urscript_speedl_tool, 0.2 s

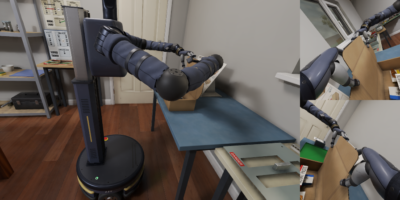R 312 193 811, 9 79 60, 22 -61 76, 78, tips 17 0 124, 23 93 125, 7 92 125, -10 40 66, -21 39 60. L 289 193 995, 25 79 -56, -41 61 68, 78, tips 16 0 124, 23 -93 125, 6 -93 125, -10 -41 66, -21 -39 60. Base. Camera 1182, 3 44 90, 100 -6 0

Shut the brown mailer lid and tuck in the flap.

speedl(in_tool([0.041, -0.011, -0.006, -0.12, 0.16, -0.70]), a=5) # right
rq_move(51) # right
set_thumb([-0.008, 0.003, 0.000]) # right
set_index([0.005, 0.000, 0.000]) # right
set_middle([0.000, 0.000, 0.000]) # right
set_ring([0.000, 0.000, 0.000]) # right
set_little([0.000, 0.000, 0.000]) # right
speedl(in_tool([0.041, 0.012, -0.007, 0.12, 0.19, 0.68]), a=5) # left
rq_move(51) # left
set_thumb([0.000, 0.000, 0.000]) # left
set_index([0.000, 0.000, 0.000]) # left
set_middle([0.000, 0.000, 0.000]) # left
set_ring([0.000, 0.000, 0.000]) # left
set_little([0.000, 0.000, 0.000]) # left
set_base([0.000, 0.000, 0.00])
